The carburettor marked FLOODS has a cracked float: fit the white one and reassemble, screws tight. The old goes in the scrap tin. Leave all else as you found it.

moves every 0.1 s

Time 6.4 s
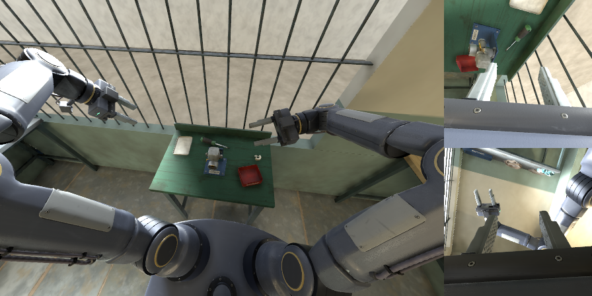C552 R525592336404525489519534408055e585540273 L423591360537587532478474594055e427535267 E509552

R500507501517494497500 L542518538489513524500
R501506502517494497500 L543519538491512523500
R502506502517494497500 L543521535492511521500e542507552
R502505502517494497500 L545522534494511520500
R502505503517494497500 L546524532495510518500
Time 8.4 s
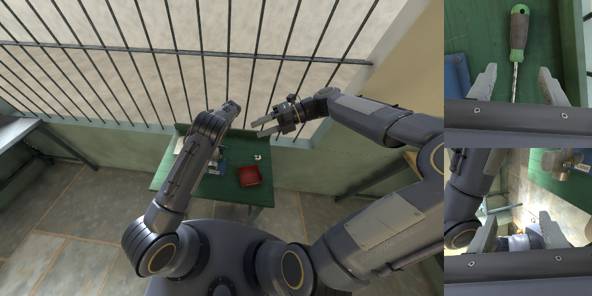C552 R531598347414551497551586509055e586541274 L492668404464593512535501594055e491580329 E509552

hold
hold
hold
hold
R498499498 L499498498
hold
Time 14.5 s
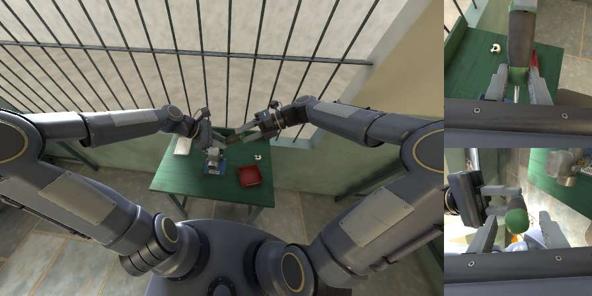C552 R515607347415552497551585511055e583542279 L504615347576564511508508401026e418542284 E509552

R465520498
R476514497
R488507498
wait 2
R501499499500500500460
R501499499500500500460
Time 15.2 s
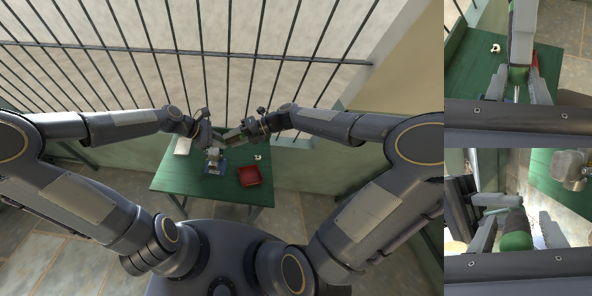C552 R507612346415552497551585510055e581544284 L504615347576564511508508401026e418542284 E509552

R500499499500500500460
hold
hold
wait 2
R500499499500500500460
R500499499500500500490
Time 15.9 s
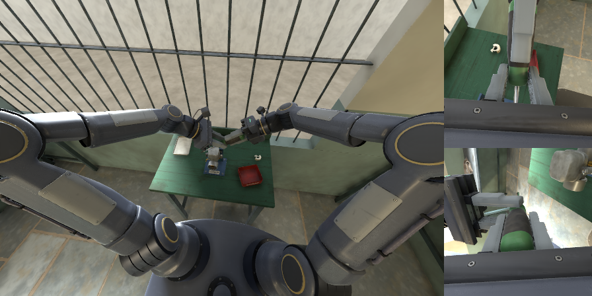C552 R507612346415552497551585510029e581544284 L504615347576564511508508401026e418542284 E509552

R500499499500500500490
R501500499500500500490
hold
hold
R500499499
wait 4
R501499499
R502499499
hold
hold
L499500499500500500530
hold
hold
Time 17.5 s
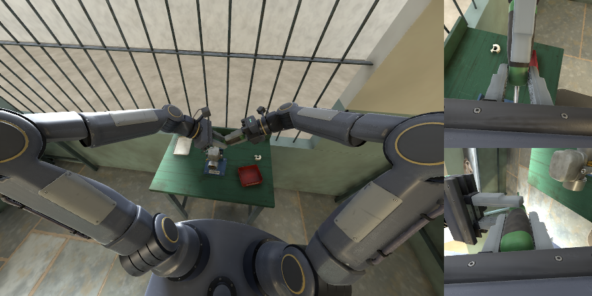C552 R507612346415552497552585510029e581544284 L504615347576564511508508401026e418542284 E509552

R501499499
hold
hold
L500498499
L488489497
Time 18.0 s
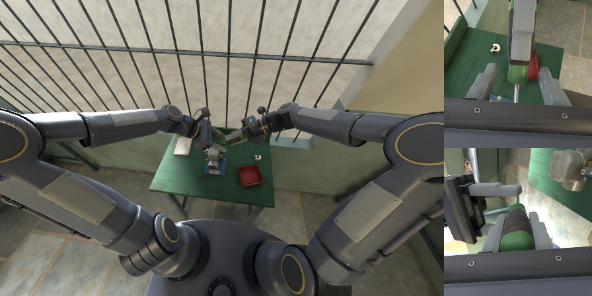C552 R507612347415552497552585510029e581544284 L504615347576564511508508401056e418542284 E509552

L472478495500500501514
L458484495498498504500
L451503497496495507500
R494499503490508494500 L453526501495493509500
R486498507476518485500 L457542503495492511500
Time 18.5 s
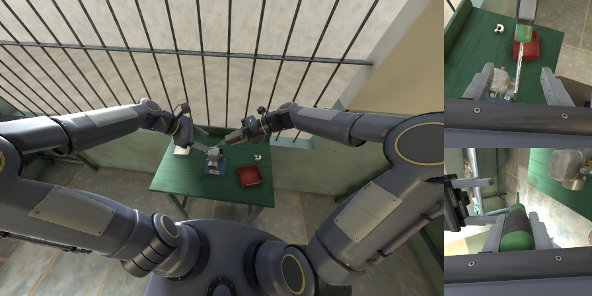C552 R506612347416554497554584504029e580543284 L484614346570570513514504401069e422537272 E509552

R479496509468526478500 L461549504495491512500
R478496510467530476500 L462551504495490512500
R479496510470533476500e453493502 L463550504495489512500
R480495511472537476500e449496503 L462551504495489512500
R479494511475541476500e445500503 L470541503497491510500
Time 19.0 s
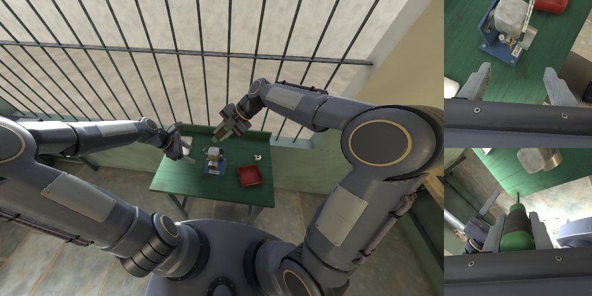C552 R497611352440580498566547441029e558539285 L467638348553583516529500404070e417542281 E509552

R480495511479543476500 L485520501
R481494510482544476500 L497504499500499502500
R481493510485546476500
R481495510490547477500
R483499509494548479500
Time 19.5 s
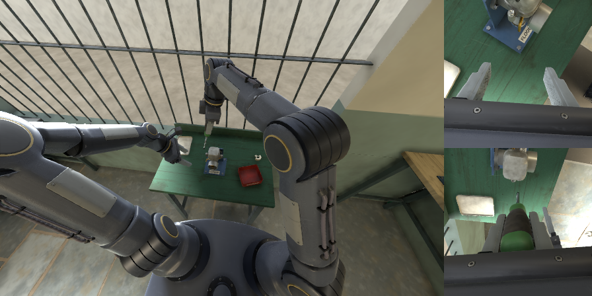C552 R486608359483599499501500400029e529546288 L461646349547587517534500406070e416543283 E509552

R487508507496549484500
R493521504497550490500
R497524501499539495500
R500515499500520499500
R501506499
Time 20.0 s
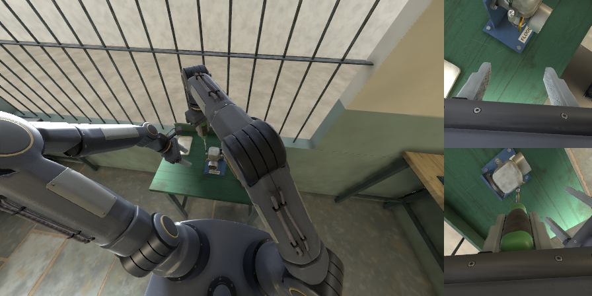C552 R482616361501600500437500422029e515554290 L461646349547587517534500406070e416543283 E509552

hold
hold
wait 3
R501499498
R502498498 L502499498
hold
